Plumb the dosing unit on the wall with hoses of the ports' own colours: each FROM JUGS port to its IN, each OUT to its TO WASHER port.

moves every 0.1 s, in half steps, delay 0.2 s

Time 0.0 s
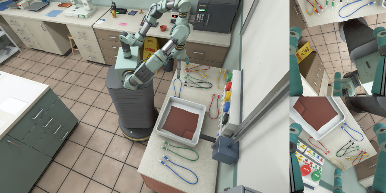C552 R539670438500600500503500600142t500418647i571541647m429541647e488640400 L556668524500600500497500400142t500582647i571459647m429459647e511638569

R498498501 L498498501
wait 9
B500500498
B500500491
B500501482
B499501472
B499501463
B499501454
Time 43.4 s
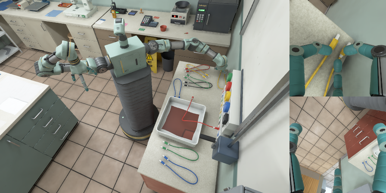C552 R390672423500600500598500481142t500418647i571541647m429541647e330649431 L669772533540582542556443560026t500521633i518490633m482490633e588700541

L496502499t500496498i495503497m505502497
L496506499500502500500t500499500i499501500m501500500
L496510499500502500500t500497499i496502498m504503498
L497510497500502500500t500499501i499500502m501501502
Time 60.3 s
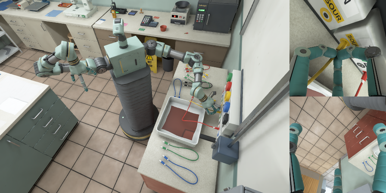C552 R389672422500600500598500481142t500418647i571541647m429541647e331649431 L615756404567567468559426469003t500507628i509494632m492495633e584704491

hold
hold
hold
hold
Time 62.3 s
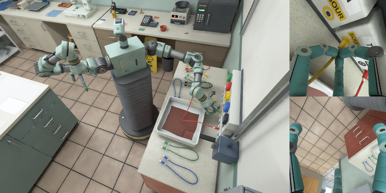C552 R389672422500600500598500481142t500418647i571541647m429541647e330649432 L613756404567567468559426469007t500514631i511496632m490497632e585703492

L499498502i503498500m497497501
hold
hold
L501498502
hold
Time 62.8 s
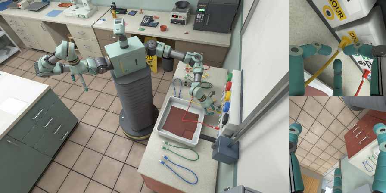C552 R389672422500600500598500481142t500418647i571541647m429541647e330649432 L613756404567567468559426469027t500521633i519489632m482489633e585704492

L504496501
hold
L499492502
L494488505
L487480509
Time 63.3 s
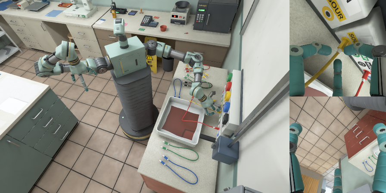C552 R389672422500600500598500481142t500418647i571541647m429541647e330649432 L614756404567567468559426469027t500521633i519489632m482489633e585704492

L480470511
L471456514
L463446518
L455436524
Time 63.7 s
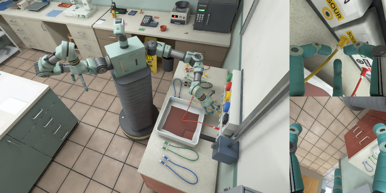C552 R389672422500600500598500481142t500418647i571541647m429541647e330649432 L612754405567567468559426469027t500521633i519489632m482489633e585703492

L442434527
L423442534
L410458538
L412474539
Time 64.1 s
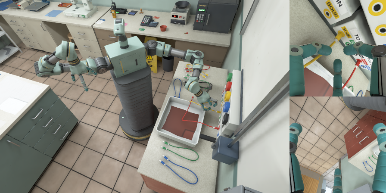C552 R389672422500600500598500481142t500418647i571541647m429541647e330649432 L604743408567567468559426469027t500521633i519489632m482489633e586699494

L425488534
L452494521
L476498512
hold
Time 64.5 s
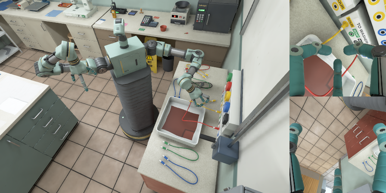C552 R389672422500600500598500481142t500418647i571541647m429541647e330649432 L591739414567567468559425469027t500521633i519489632m482489633e586697494

hold
hold
L507506510499496502500
L520518518501490504500
L541536537501478511500
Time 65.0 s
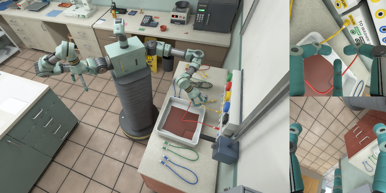C552 R389672422500600500598500481142t500418647i571541647m429541647e330649432 L589740414567567468559426469027t500521633i519489632m482489633e586697493

L564550552499466516500
L589556574500452521500
L608556588500442523500
L618556595500436521500
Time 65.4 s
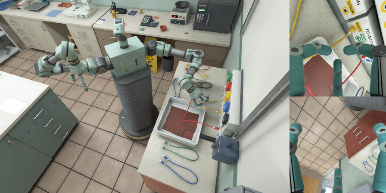C552 R389672422500600500598500481142t500418647i571541647m429541647e330649432 L594744419567570475565429475027t500521633i519489632m482489633e587698496

L618560595501434519500
L603570582501438517500
L584578568502444513500
L555580547504458509500
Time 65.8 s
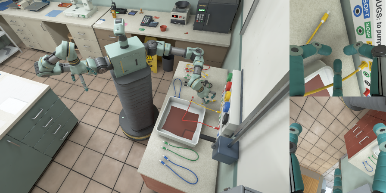C552 R389672422500600500598500481142t500418647i571541647m429541647e330649432 L612754433563578496578437499027t500521633i519489632m482489633e588699504

L533572530503470505500
L516554515501482502500
L506534508
L501516504
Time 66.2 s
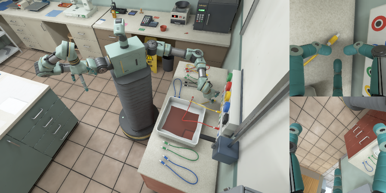C552 R390672422500600500598500481142t500418647i571541647m429541647e330649432 L623767443556582514579442519027t500521633i519489632m482489633e588703504

hold
L499500502
hold
hold
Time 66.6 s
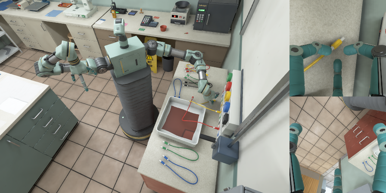C552 R389672422500600500598500481142t500418647i571541647m429541647e330649432 L624772444555582516579443523027t500521633i519489632m482489633e587706503

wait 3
L498496501
hold
hold
L499498502
L499502502500502500500
L499506504500504500500
L499510504
L499510504498504499500
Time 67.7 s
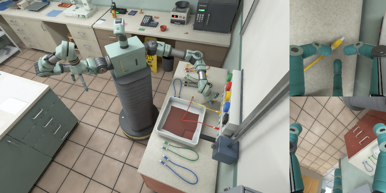C552 R389672422500600500598500481142t500418647i571541647m429541647e330649432 L624772443555582516579443522027t500521633i519489632m482489633e587706502

L499512504498504499500
L498512506
L499512504500504500500
L499512504
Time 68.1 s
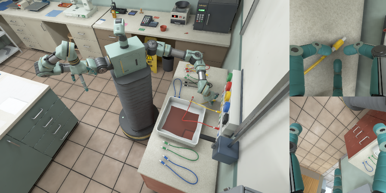C552 R389672422500600500598500481142t500418647i571541647m429541647e330649432 L624774444556582514579443521027t500521633i519489632m482489633e587707503

L499512502
L499512502
L499512502
L499512502
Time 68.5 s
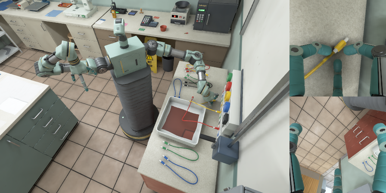C552 R389672422500600500598500481142t500418647i571541647m429541647e330649432 L624777444556582514580443519027t500521633i519489632m482489633e587708504

L499512502
L498512501e498500493
L498510501
L499506502
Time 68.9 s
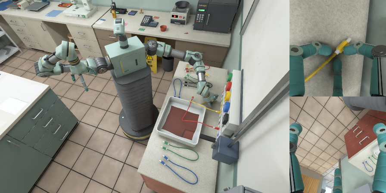C552 R389672422500600500598500481142t500418647i571541647m429541647e330649432 L624779444556582514580443519027t500521633i519489632m482489633e587709503

L499498502
Li499500501
hold
hold
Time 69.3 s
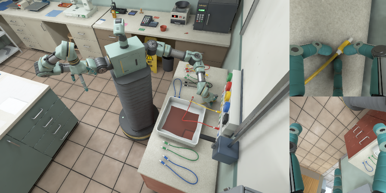C552 R389672423500600500598500481142t500418647i571541647m429541647e330649432 L624780444556582513580443519026t500521633i519490632m482490632e587708503

hold
Li499499501
Lt500497500i497501500m502501501
L499500504t500495500i495502500m504502500
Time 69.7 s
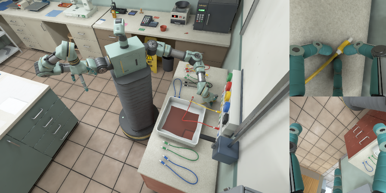C552 R389672422500600500598500481142t500418647i571541647m429541647e330649432 L624780444556582513580443519026t500521633i518490633m482490632e587708503

L499502504t500495500i495503500
L501504504t500496500i495503500m505503500
Lt500498500i495503500m504502500
L499504504t500501500i495503499m504502500
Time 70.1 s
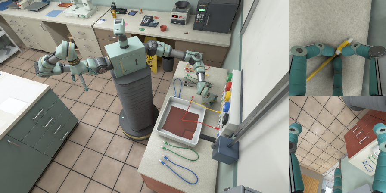C552 R389672422500600500598500481142t500418647i571541647m429541647e330649432 L624780444556582514580443519017t500517633i513492633m485492633e587708503

L499506504i495503499m505503500
L499506502i495503499
L499506502i495503500m505503500
L501506502i498500499m505503499
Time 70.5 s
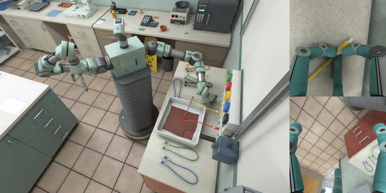C552 R389672422500600500598500481142t500418647i571541647m429541647e330649432 L624780444556582514579442519011t500517632i510495633m490494633e587708503

Lm506503499
L503504505t500497499i494502496m505502496
L501500504t500496498i491503495m506502495
L501490504501498498500
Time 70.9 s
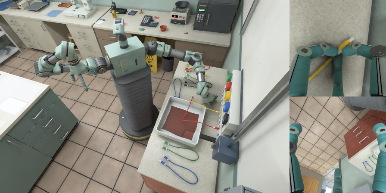C552 R389672422500600500598500481142t500418647i571541647m429541647e330649432 L624780444556582513579442519009t500518632i510497634m492496634e586709503

L501478504502498494500
L499460502503500482500t500498500m507502496
L498448501507500469500
L496446501510500459500
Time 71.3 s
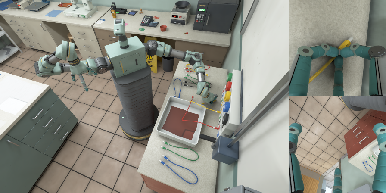C552 R390672422500600500598500481142t500418647i571541647m429541647e330649432 L624779444557581514578441520005t500514630i508498633m491498633e587708503

L498460501508500467500t500499500
hold
Li492501495
Lm508501496
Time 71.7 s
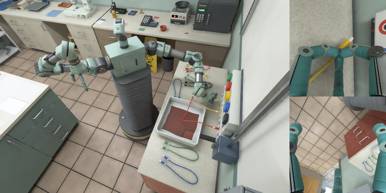C552 R389672422500600500598500481142t500418647i571541647m429541647e330649432 L624772445571568518566427516004t500513630i508499633m491498633e586708501

hold
L499496504
L494496513500496500500
L491494524500492500500
L480492546500484500500
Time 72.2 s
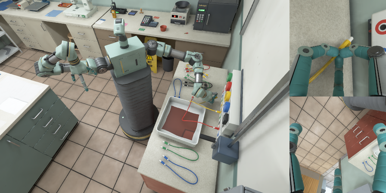C552 R390672422500600500598500481142t500418647i571541647m429541647e330649432 L624771445572567518565426516004t500513630i508499633m491498633e586708501

L472490569500476500500
L459488596500466500500
L447484616500462500500
L433484628500462500500
